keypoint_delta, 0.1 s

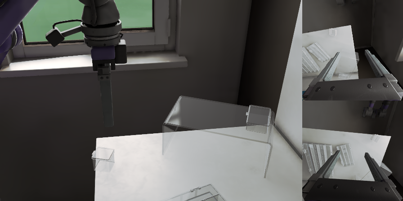R -87 325 549, 0 100 0, -13 0 99, 80. L -128 294 877, 16 99 0, -7 1 100, 80. Camera 625, 0 49 87, 100 1 0

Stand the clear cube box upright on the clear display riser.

L503499496502499500502499500
